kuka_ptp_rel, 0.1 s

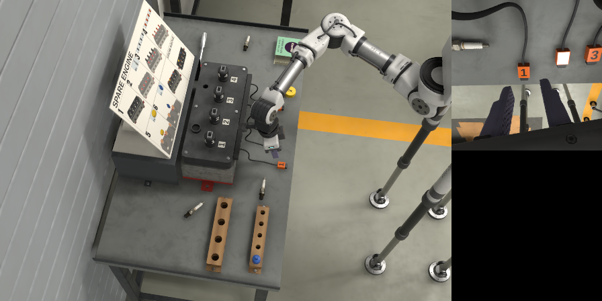R joints 37 95 -97 102 106 -87 52, 681 123 102, -23 1 -97, 19 -98 -6, 34. Torso joints 638. Base. Camera 704 1016 1681, 8 -48 -87, -99 -16 0

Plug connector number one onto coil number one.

PTP_REL {A1 -0.27, A2 -0.50, A3 -0.70, A4 -0.12, A5 -0.12, A6 0.55, A7 3.92}
